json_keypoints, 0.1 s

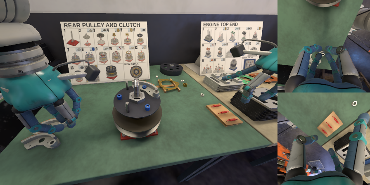R 294 -350 109, -4 1 -100, 1 -100 -1, 43, tips 0 -29 123, 94 0 110, 0 28 123, -96 0 108. L 316 131 88, -1 0 -100, -57 -82 1, 17, tips 0 15 123, 15 0 123, 0 -16 123, -15 0 123. Base. Head -9 38. Camera 162 -14 272, 78 -13 -62, -16 -99 0
{"right": {"points": [298.6, -350.9, 229.0, 293.7, -318.3, 109.4, 294.2, -381.7, 108.9], "thumb": [0.0, -28.6, 123.2], "index": [94.1, 0.0, 110.5], "middle": [0.0, 28.2, 123.0], "ring": [-96.1, 0.0, 108.4]}, "left": {"points": [317.2, 131.2, 208.4, 305.0, 116.0, 88.5, 326.3, 146.3, 88.2], "thumb": [0.0, 14.9, 123.2], "index": [15.4, 0.0, 122.8], "middle": [0.0, -15.5, 123.2], "ring": [-15.2, 0.0, 123.3]}, "base": [0.0, 0.0, 0.000], "head": [-0.163, 0.664]}

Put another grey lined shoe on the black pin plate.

{"right": {"points": [298.4, -350.7, 229.0, 293.5, -318.2, 109.3, 294.0, -381.7, 108.8], "thumb": [0.0, -28.7, 123.1], "index": [96.2, 0.0, 108.4], "middle": [0.0, 28.0, 122.8], "ring": [-96.2, 0.0, 108.3]}, "left": {"points": [311.8, 167.7, 183.1, 300.5, 151.3, 63.3, 319.7, 183.8, 63.0], "thumb": [0.0, 15.9, 123.2], "index": [15.5, 0.0, 122.7], "middle": [0.0, -15.6, 123.6], "ring": [-14.9, 0.0, 123.3]}}
